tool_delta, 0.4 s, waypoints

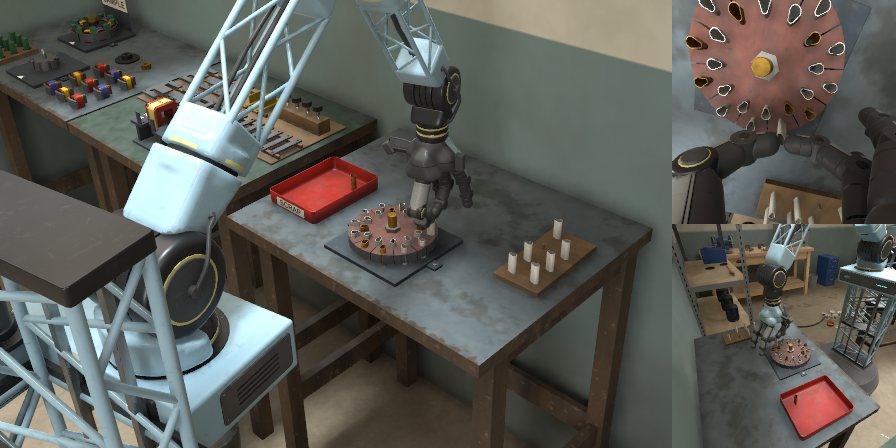R 129 918 1417, 0 100 -2, 54 2 84, 4, tips 0 -17 158, 30 94 176, 0 10 160, -30 95 176. Camera 1814, -4 54 84, 100 7 0

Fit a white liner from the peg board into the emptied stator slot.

R500500490499500487504t500497500i500507497m500504500r500506497
